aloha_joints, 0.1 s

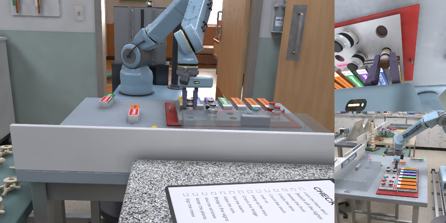R joints -63 44 -56 109 -116 -56 -7, 518 204 911, 11 1 -99, 8 -100 0, 20. Torso joints 488. Base. Camera 1495 142 1189, -95 0 -30, -1 100 3
[-1.095, 0.773, -0.977, 1.894, -2.027, -0.970, -0.128, 0.28, 0.488, 0.000, 0.000, 0.000]

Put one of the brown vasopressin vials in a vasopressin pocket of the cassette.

[-1.089, 0.782, -0.967, 1.899, -2.019, -0.957, -0.142, 0.25, 0.488, 0.000, 0.000, 0.000]
